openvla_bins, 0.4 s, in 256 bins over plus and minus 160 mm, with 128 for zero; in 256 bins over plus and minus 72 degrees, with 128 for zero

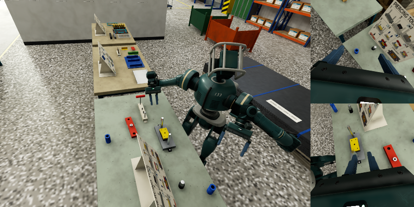R -6 -1 1208, 11 99 0, -97 11 -23, 31. L 379 225 823, -41 91 5, -84 -40 38, 104. Base. Camera 1024, 6 -76 -65

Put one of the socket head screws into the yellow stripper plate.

95 135 185 159 145 143 71 128 128 128 128 128 128 240 128 128 128
